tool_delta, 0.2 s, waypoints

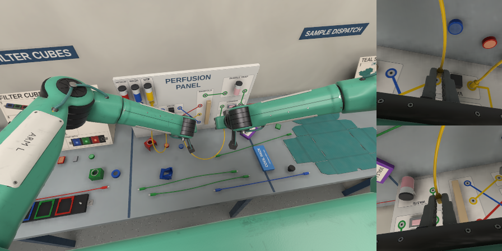R 153 599 489, -8 82 56, -99 1 -15, 10. L -31 683 518, -10 82 56, -98 0 -18, 10. Base. Camera 761, 0 78 63, 100 0 0

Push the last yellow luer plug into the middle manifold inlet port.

R497500505500500500490 L495500505501499502490 B500500500
